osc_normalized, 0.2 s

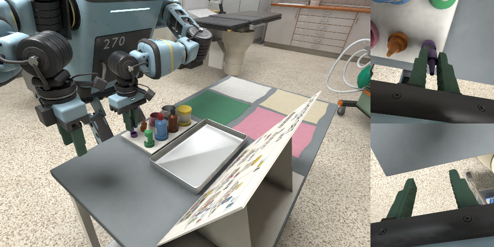R 393 -393 151, -1 0 -100, 100 -1 -1, 50. L 316 -172 61, 1 0 -100, -1 -100 0, 15. Base. Camera 837 -552 472, -51 67 -54, 78 62 3

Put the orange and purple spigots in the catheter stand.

[0.000, 0.000, 0.000, 0.000, 0.000, 0.000, 0.09, 0.000, 0.021, -0.022, 0.000, 0.000, 0.000, 0.79, 0.000, 0.000, 0.000]
